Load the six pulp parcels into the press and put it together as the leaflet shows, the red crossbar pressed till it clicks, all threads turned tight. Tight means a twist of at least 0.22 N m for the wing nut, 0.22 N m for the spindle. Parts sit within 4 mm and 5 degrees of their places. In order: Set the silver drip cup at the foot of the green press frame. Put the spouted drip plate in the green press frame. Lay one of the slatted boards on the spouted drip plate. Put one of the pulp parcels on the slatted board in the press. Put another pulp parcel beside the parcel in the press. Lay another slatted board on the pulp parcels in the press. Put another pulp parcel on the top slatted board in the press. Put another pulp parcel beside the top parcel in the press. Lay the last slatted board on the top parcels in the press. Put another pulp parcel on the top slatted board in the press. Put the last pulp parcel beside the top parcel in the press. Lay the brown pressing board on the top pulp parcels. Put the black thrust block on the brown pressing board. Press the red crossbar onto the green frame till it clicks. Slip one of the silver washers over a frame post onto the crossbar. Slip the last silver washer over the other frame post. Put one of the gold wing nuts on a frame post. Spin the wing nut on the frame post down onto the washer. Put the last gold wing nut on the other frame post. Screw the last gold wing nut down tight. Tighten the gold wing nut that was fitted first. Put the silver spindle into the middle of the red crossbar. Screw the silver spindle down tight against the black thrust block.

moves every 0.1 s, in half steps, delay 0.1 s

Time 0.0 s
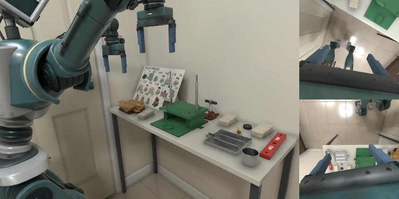C517 R505512418501600500421500561110e489476347 L457537489501600500579499438110e390501520

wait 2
L500502498
L502508498498502500500
L502512496496504498500
L504516494494504498500e502526506
L504520492492506496500e502536508
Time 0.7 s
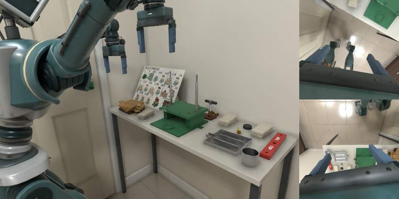C517 R505512418501600500421500561110e489476347 L457539488502600498578498437110e391504520

L506526492490506496500e500538508
L506528490490508496500e498542508
L508530488488508494500e502550506
L506534486486508494500e500558506
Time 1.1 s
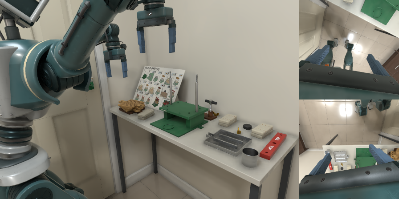C517 R505512418501600500421500561110e488476347 L458543487504600492575492434110e391510522

Re500500500 L506538486484508492500e496564506
L506542484484508490500e494566504
L506542484484508490500e490570502
L506544484482506489500e488576498
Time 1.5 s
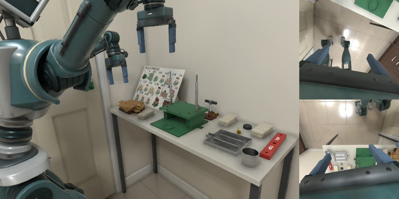C517 R505512418501600500421500561110e488476347 L460552484509598481570480431110e390523523

L506546486480504487500e484584494
L504546486480502485500e480588489
L502548488482502485500e476588483
L500550490482500485500e473588479
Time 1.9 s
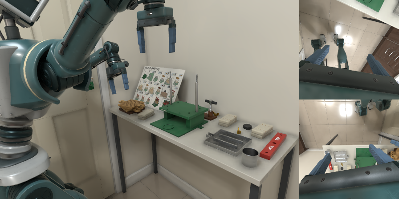C517 R505512418501600500421500561110e488476347 L461563481518592465564462433110e385546520

L498552492482496485500e467590473
L496554496482494485500e461590467
L494556498482492485500e455588461
L488560502484490486500e449586455
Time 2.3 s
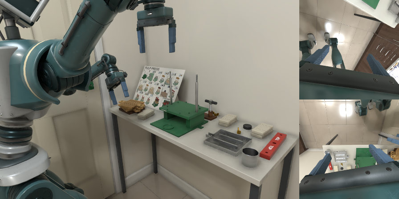C517 R505512418501600500421500561110e488476347 L461573480528585456561449440110e380560516

L484564506486486488500e445580450
L478568507490484490500e442576444
L472570511492482492500e438570440
L464572513492482494500e434562436
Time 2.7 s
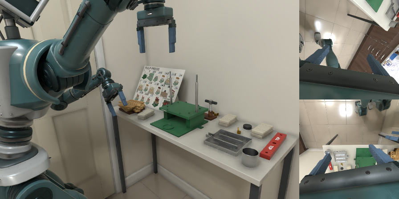C517 R505512418501600500421500561110e489476347 L457587481540577451561437451110e368578505

L458576515494480496500e430554430
L450580515498480500500e428546428
L440582514502480502500e426538426
L430582514504478504500e424530424
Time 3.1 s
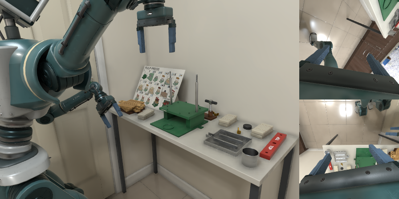C517 R505512418501600500421500561110e489476347 L446606484550574455566434464110e349592486

L424580512504480508500e426522424
L414582510506482510500e426512424
L408578507508482512500e428504426
L402574505510484516500e428496428
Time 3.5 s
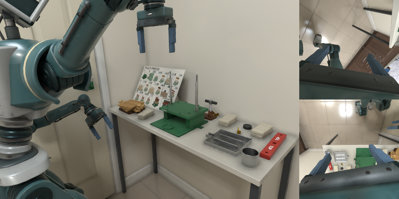C517 R505512418501600500421500561110e489476347 L431621487552578464573438472110e337595474

L398568501509486518500e434490432
L392562499509488518500e436484434
L390556497509490520500e438478436
L392548495511492520500e444472442
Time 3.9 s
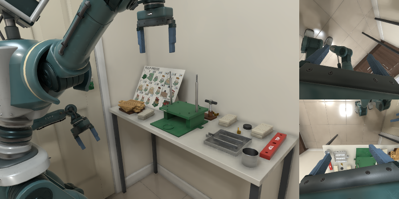C517 R505512418501600500421500561110e488476347 L408636487545586475583450476110e321593458

L392542493511496520500e446470446
L392536491511498522500e449468451
L400526491509498520500e457468457
L404520491507498520500e461466461
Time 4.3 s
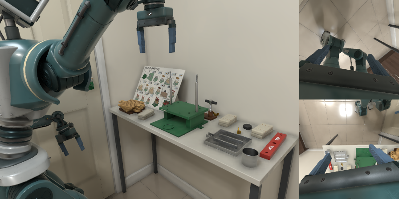C517 R505512418501600500421500561110e488476347 L382646485530594485591467476110e307585444

L410516491507500520500e465466465
L418512492507502518500e469468469
L426508492508502516500e473470473
L434504492506504514500e477472477
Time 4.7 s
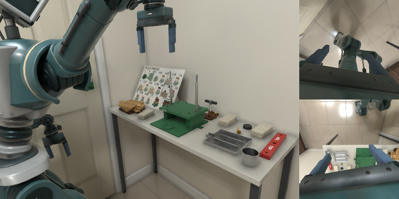C517 R505512418501600500421500561110e489476347 L363649483517598490595481474110e300577437

L448504487504508512500e483476479
L461508479502512510500e487482482
L471508479502512508500e490486484
L478504485500510504500e494490488
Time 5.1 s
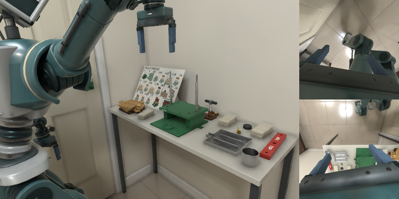C517 R505512418501600500421500561110e489476347 L353650481509599492594489469110e297574434

L488502492500506502500
L494502496500502502500
hold
hold
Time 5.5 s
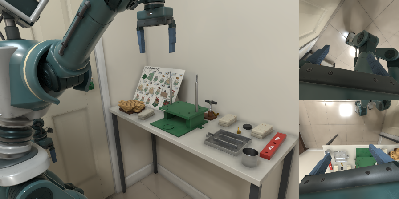C517 R505512418501600500421500561110e488476347 L350651478506599492593492464110e296572432

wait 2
R504502496500502500500
R508504492502504500500
R512508486504506502500e500514484
R515512482504510502500e499516480
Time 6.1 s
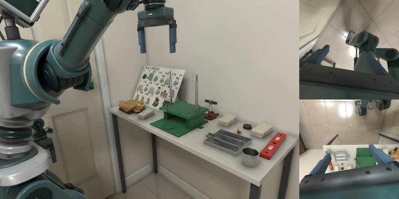C517 R506512418501600501422500562110e489477347 L350651478506599492593492464110e296572432

R519516479506512502500e499522478
R521522477506512504500e501530474
R523526475508514506500e501534474
R523532475508514506500e503542472
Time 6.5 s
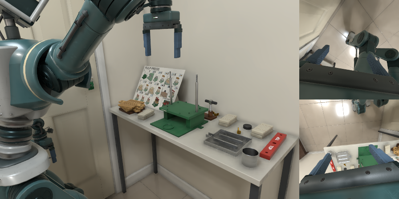C517 R510516413499600505427495568110e489482342 L350651478506599492593492464110e296572432

R523538477508514506500e505546474
R521544481508514508500
R518550487508512510500
R516554494506510510500e516560488
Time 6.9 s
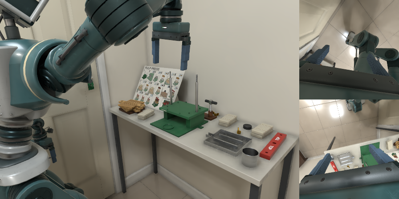C517 R515524408494599512435487575110e490492336 L350651478506599492593492464110e296572432

R512558502506506510500e520564495
R508560512506504510500e520558501
R503558522504502508500e524558509
R499558530502498508500e529558519
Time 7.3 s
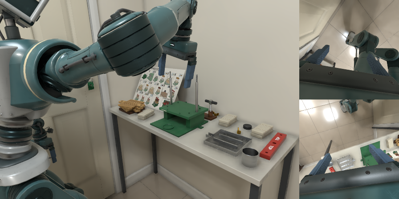C517 R518538409486597518442477578110e495508335 L350651478506599492593492464110e296572432

R495554538502496506500e529550523
R493550544500494504500e531540531
R489546548498490502500e531534537
R487542550496490500500e531530541
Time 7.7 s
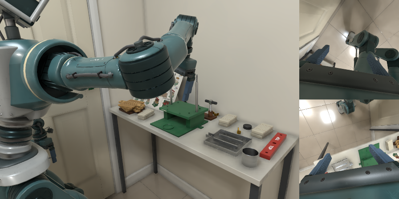C517 R517548416481596519440474576110e500516340 L350651478506599492593492464110e296572432

R487536552496488498500e531520545 Le500500500
R487528550496488496500e529510547
R487522552494486492500e529500551 Le500500498
R487520546492486490500e527496549
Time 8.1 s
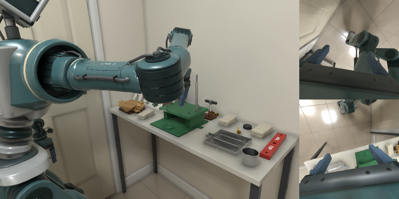C517 R514556428481597514433477571110e508520352 L350651478506599492593492464110e296572432

R491516536492488488500e519490543 L500500500e500500500
R493512532492490488500e515486540
R497506528492492488500e513484536
R499506522492492488500e509480530
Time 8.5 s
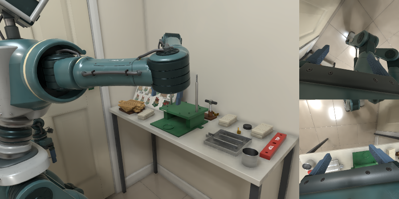C517 R512559436488599507426486566110e511518359 L350651478506599492593492464110e296572432

R499504518494492488500e507480524
R502500514496494490500e505484522
R502500512496496492500e505488518
R502500508496498494500e504490516
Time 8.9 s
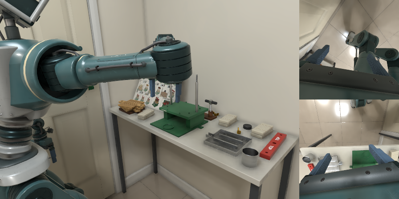C517 R512560440496600502422496562110e512514364 L350651478506599492593492464110e296572432

R502500504498498494500e502492510
Re500498502
R500500500
hold
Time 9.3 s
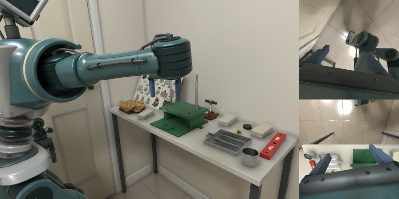C517 R512560441500600500421500562110e513513366 L350651478506599492593492464110e296572432

hold
hold
R500492500e500492504 L500492500
R500478500e500474502 L500476500e498480502
R500460500e500460502 L500460500e498464502
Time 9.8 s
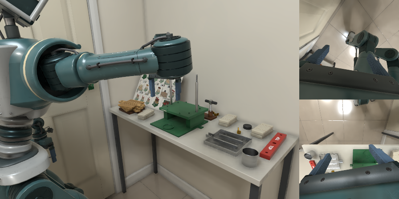C517 R512559441500600500421500562110e513513366 L350650478506599491593492464110e296571432

R500450500e500456502 L500452500e498456502
R500450500e500456502 L500450500e498456500
R500458500e500460502 L500456500e500458500
R500466500e500462502 L500466500e502460500
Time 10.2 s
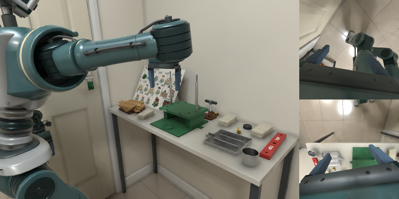C517 R512548441500600500421500562110e513504367 L350639478506599492593492464110e296563432

R500476500e500464500 L500476500e504466500
hold
hold
hold
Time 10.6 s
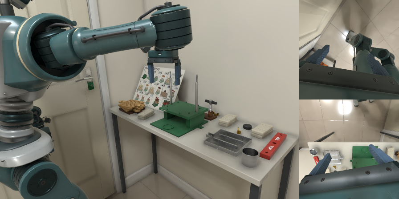C517 R512544441500600500421500562110e513497366 L350635478506599492593492464110e296556432

hold
hold
B502500499
B508500497
B519499493
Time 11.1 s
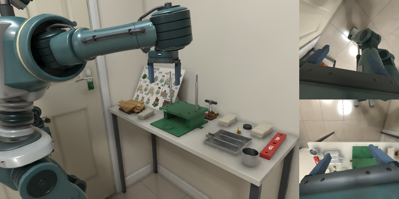C517 R512544441500600500421500562110e513497366 L350635478506599492593492464110e296556433

L502500502 B531498488
B541497484
B549496481
B556496479
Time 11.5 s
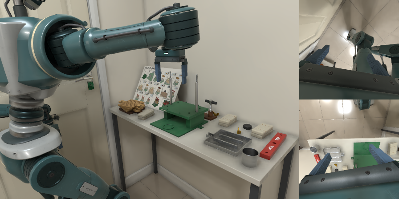C517 R521544446500600501423500564110e519497371 L360635489506599491592492461110e305556445

B562495476
B565495475
B567495474
B566495475
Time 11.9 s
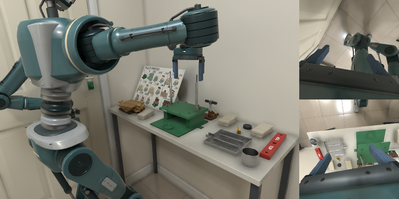C517 R541544455500600500428500569110e534497381 L383635509505599491589492455110e325556469

B562495476
B558495478
B551496480
B543497483
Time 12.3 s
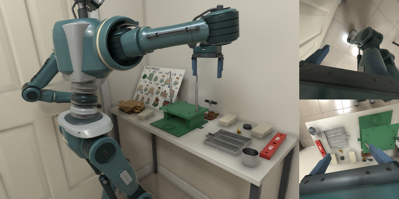C517 R563544464500600500433500574110e550497390 L409635529504599491585492448110e348556493

B533498487
B522499491
B511499495
hold
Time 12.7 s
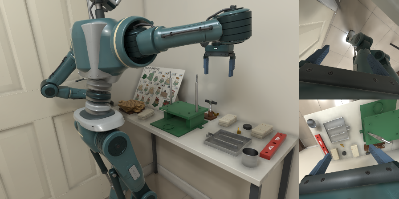C517 R576545468500600500437500577110e560497395 L425635540503599490583492445110e363556507

hold
hold
hold
hold
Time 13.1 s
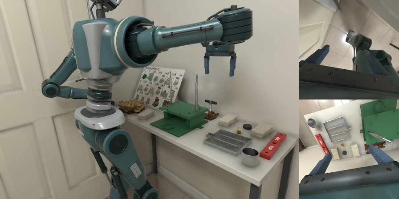C517 R575544468500600500437500577110e560497395 L425635540504599491583492445110e363556507

hold
R500502496500500500469
R503516480500504500500
R507534460500510500500
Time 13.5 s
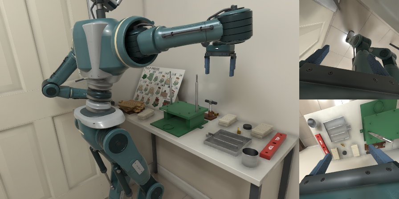C517 R575545467500600500437500577100e559498393 L425635540504599490583492445110e363556507

R510552440500516500500
R512562426500518500500
R512566420500518500500
R512566420500520500500
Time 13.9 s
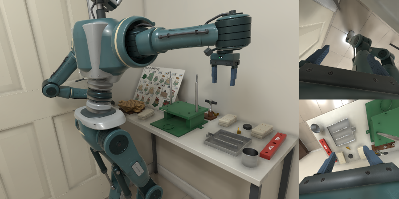C517 R578556454500600500446500584079e551503382 L425635540504599490583492445110e363556507

R512566420500520500500
R512568418498520500500
R512568418498520500500
R512566420500520500500
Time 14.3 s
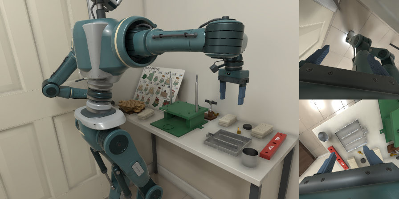C517 R581571436500600500460500592079e541505372 L425635540504599490583492445110e363556507

R512566422500520500500
R512566420500520500500
R512564420500518500500e474504483
R510562426500518500500e480504489
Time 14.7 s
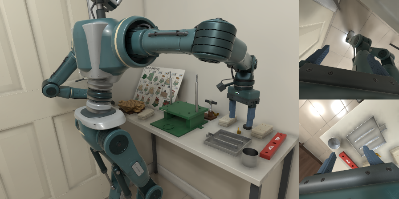C517 R583586419500600500474500597079e535506367 L425635540504599490583492445110e363557507

R510550440498514500500e486504494
R507536456498510498500
R505520476500506498500
hold
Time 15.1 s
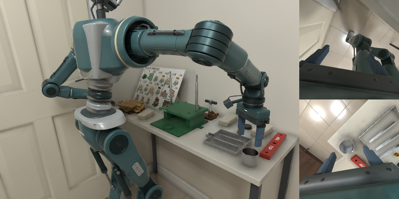C517 R585595408500600500483500598079e533506366 L425635540504599491583492445110e363556507

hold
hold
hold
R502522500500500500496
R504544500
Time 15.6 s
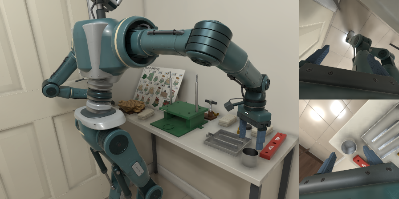C517 R585596407500600500484500599079e533506366 L425635540504599491583492445110e363556507

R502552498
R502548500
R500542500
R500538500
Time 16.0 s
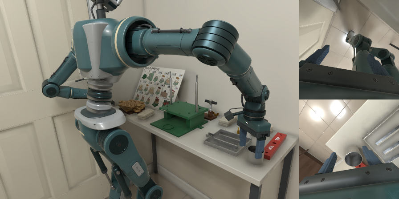C517 R586606407500600500484500599075e538507370 L425635540504599491583492445110e363556507

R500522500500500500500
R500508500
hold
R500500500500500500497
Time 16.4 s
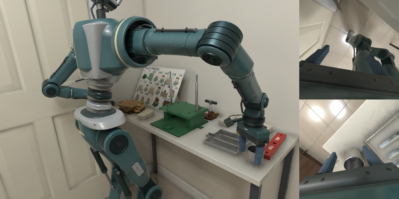C517 R586611407500600500484500599075e541507372 L425635540504599490583492445110e363556507

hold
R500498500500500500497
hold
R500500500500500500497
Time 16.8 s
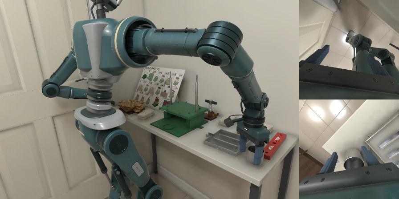C517 R586611407500600500484500599070e541507372 L425635540504599490583492445110e363556507

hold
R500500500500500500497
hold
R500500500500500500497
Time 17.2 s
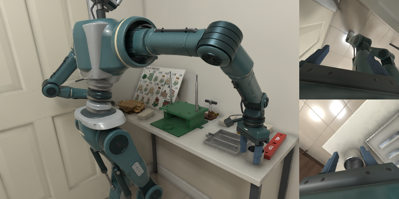C517 R586611407500600500484500599064e541507372 L425635540504599491583492445110e363556507

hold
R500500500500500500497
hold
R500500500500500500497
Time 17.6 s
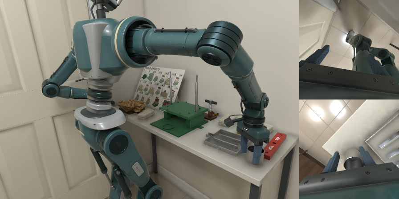C517 R586611407500600500484500599058e541507372 L425635540504599491583492445110e363556507

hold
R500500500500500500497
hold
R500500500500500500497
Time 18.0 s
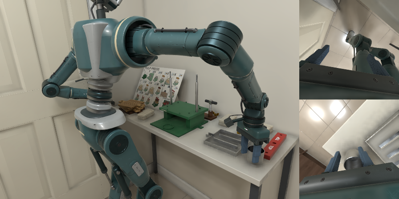C517 R586611407500600500484500599052e541507372 L425635540504599491583492445110e363556507

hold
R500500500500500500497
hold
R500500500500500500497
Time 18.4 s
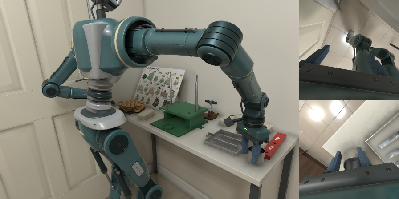C517 R586611407500600500484500599046e541507372 L425635540504599491583492445110e363556507

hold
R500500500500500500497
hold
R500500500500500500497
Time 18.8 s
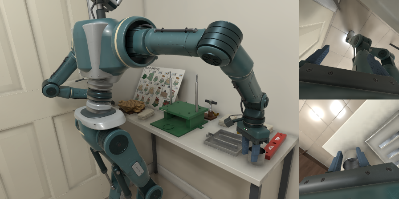C517 R586611407500600500484500599040e541507372 L425635540504599491583492445110e363556507

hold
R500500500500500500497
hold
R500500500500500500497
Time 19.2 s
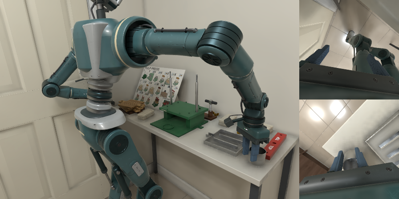C517 R586611407500600500484500599034e541507372 L425635540504599491583492445110e363556507

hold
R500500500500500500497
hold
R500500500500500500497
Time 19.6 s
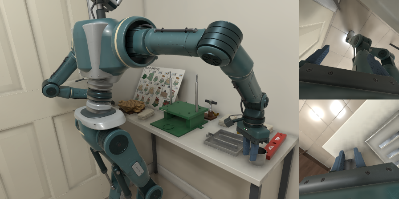C517 R586611407500600500484500599028e541507372 L425635540504599491583492445110e363556507

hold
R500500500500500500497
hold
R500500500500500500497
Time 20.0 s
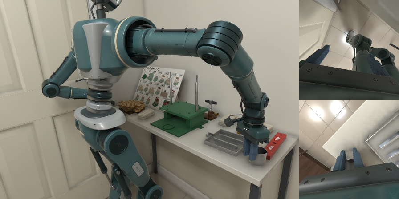C517 R586611407500600500484500599022e541507372 L425635540504599491583492445110e363556507

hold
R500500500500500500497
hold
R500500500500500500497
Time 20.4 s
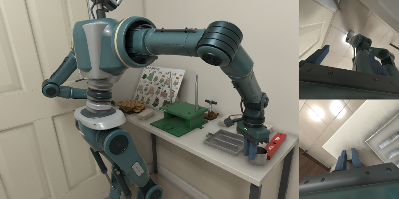C517 R586611407500600500484500599016e541507372 L425635540504599491583492445110e363556507

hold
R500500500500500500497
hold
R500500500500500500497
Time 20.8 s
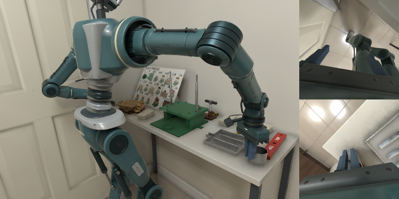C517 R586611407500600500484500599010e541507372 L425635540504599491583492445110e363556507

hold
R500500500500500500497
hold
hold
